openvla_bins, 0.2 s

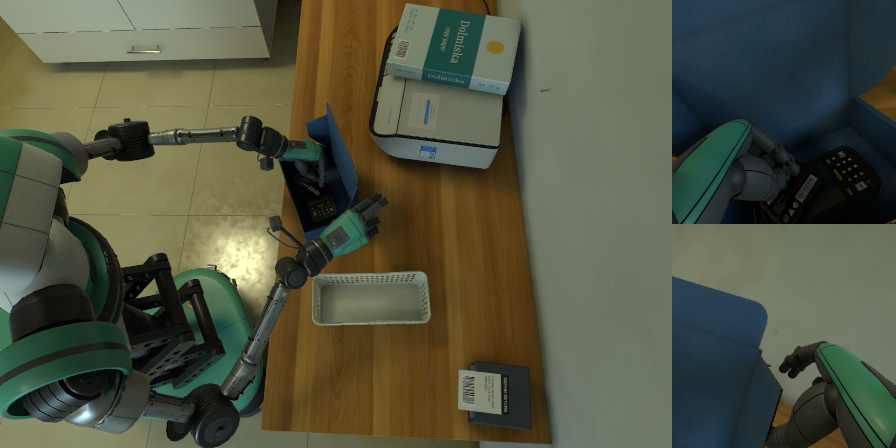R 69 -31 1012, 54 -35 76, 60 -47 -65, 67, tips 14 7 124, 23 88 125, 7 89 125, -10 41 66, -21 39 59. L -41 -111 1178, 30 65 70, -93 37 5, 0, tips 15 -53 119, 24 -47 124, 5 -38 115, -10 -44 54, -22 -43 49. Base. Camera 1078, -8 -39 -92

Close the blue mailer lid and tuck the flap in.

115 118 135 132 109 124 157 128 128 128 128 127 128 128 127 128 128 128 128 128 128 128 128 128 128 128 128 128 0 129 122 125 127 132 127 128 131 126 128 129 131 129 129 131 128 128 128
